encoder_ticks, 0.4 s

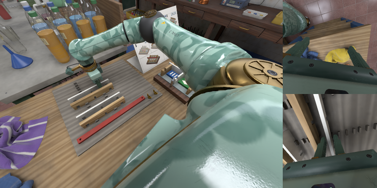R joints 100 29 -107 78 120 -88 -7, 570 -181 865, -1 0 -100, 99 -16 -1, 22. L joints 82 128 -72 117 135 -107 -10, 205 578 1012, 1 0 -100, 58 82 1, 110. Torso joints 284. Base. Head -48 54. Camera 137 -54 1310, 39 -44 -81, -74 -67 0
3180,2376,830,2932,3410,1049,1968,22,2985,3500,1227,3382,3587,832,1935,110,284,0,0,2048,1503,2663

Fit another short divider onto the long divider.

3175,2375,830,2931,3402,1054,1966,0,2985,3500,1227,3382,3587,832,1935,110,284,0,0,2048,1503,2663
